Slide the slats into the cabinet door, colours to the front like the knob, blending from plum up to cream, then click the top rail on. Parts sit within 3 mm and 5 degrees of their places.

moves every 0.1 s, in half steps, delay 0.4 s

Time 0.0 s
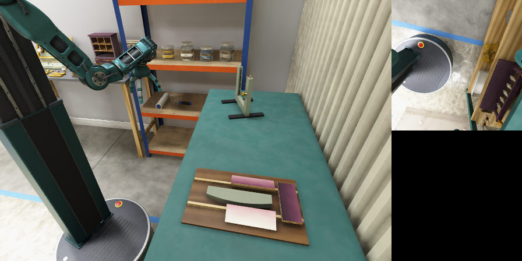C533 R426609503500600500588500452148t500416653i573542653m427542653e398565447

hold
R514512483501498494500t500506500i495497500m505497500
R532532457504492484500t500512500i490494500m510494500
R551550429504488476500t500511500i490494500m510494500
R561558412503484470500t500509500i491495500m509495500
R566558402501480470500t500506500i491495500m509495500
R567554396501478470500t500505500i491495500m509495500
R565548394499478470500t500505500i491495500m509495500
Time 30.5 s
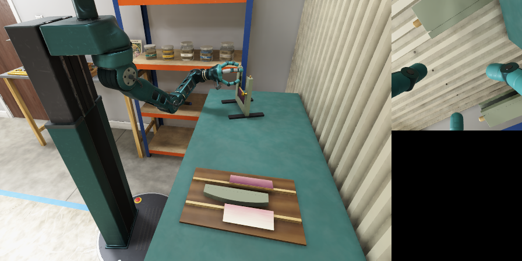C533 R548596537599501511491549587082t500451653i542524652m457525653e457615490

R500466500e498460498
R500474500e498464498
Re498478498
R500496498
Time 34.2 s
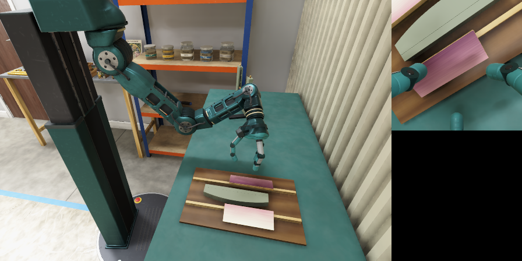C533 R538634397482594471474523594082t500451653i542524652m457525653e483608432

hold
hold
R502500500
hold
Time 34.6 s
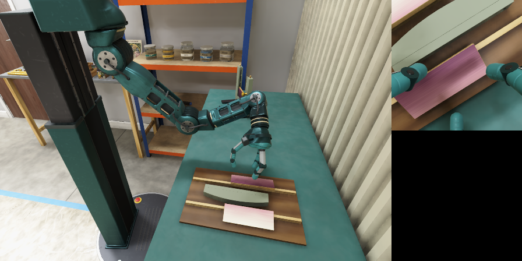C533 R538637396475593473471519594082t500451653i542524652m457525653e484606431

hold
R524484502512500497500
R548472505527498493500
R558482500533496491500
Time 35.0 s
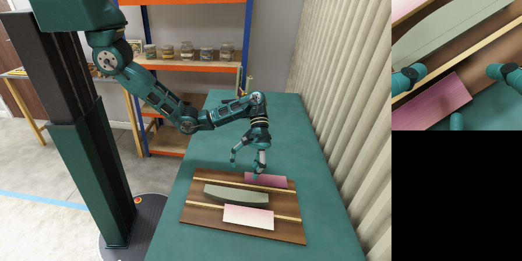C533 R538637396476593473471520594082t500451653i542524652m457525653e484607431

R553508495535496493500
R543524492531496493500
R531526491525498494500
R517518494513498495500
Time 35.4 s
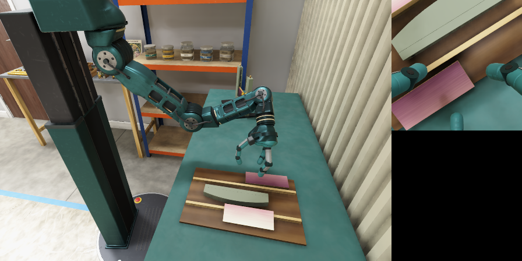C533 R544634397479596484471509595082t500451653i542524652m457525653e488602429

hold
R500500502500500498500
hold
R498502500t500503500i498499500m502499500
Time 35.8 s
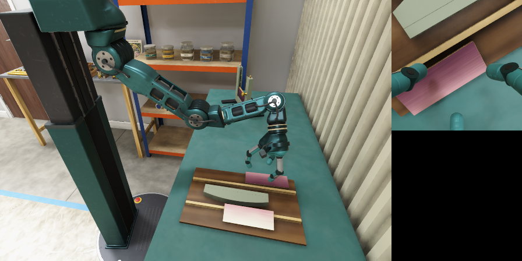C533 R553638396482598503468491594082t500451653i542524652m457525653e494594422

R492514501t500505500i496498500m504497500
R488526503t500505500i496498500
R490530503t500505500i496498500m504497500
R496526502t500504500i496498500m504497500
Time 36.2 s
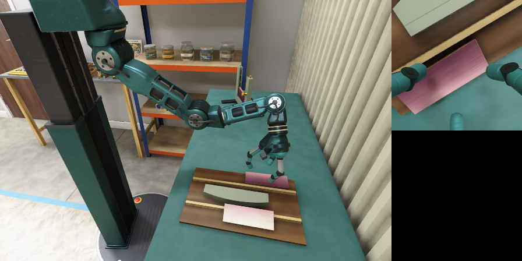C533 R553638396483598503468491594081t500452653i542524652m457525653e494595422

R498522500
R500520500t500506499i492495499m508495499
R500516500t500501500i499499500m502499500
R500512500
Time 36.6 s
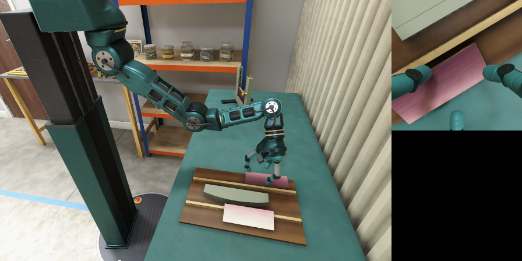C533 R551643396483598503468491594071t500457653i538522652m462522653e492598422

R500508500
R500506500t500503500i498499500m503499500
Rt500505500i496498500m504497500
hold
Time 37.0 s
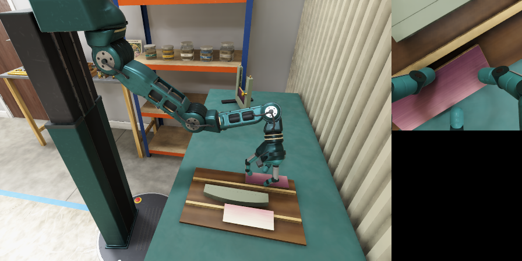C533 R551647396483598503468491594062t500461652i534520652m466519652e491598423

Rt500505500i496498500m501500500
Rt500505500i496498500
Rt500505500i496498500
Rt500502500i499499500m503498500
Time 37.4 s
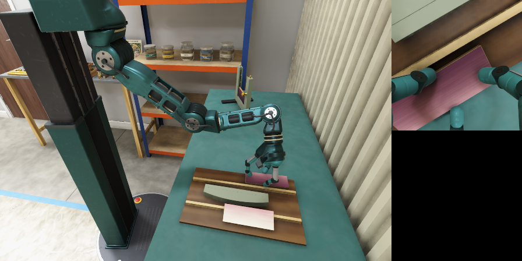C533 R551648396483599503468492594057t500463653i532518652m468518653e491599423

Rt500505498i495497498m508496498
Rt500508497i491495497m512493496
Rt500510497i490494497m514492496
hold
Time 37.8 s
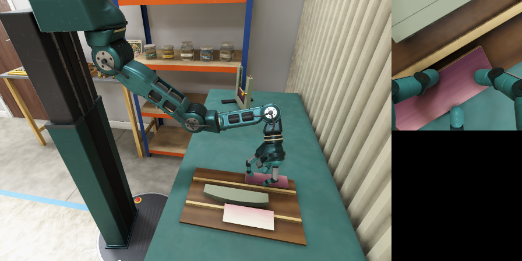C533 R551648396483599503468492594052t500466653i528516652m468519653e491599423

Ri497498499
hold
hold
R498496500
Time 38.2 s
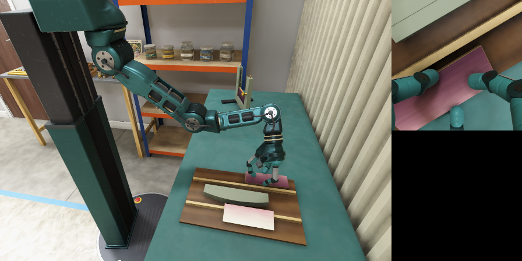C533 R551648396483599503468492595045t500466652i519511649m468518653e491599423

R498488500
R500474500
R504458504500502498500
R513436525508510485500
R525420553515520471500
R534422580518524464500
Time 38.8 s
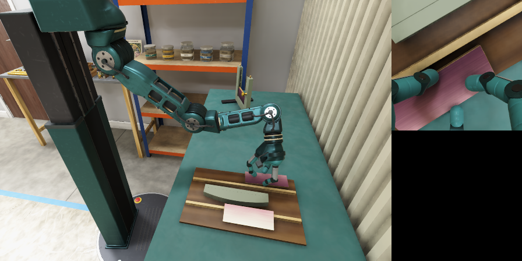C533 R551646396483598503468491594044t500466653i518510649m469518653e491598422

R540434601518522464500
R543444611518518466500
R545446615519516468500
R543446615519514468500
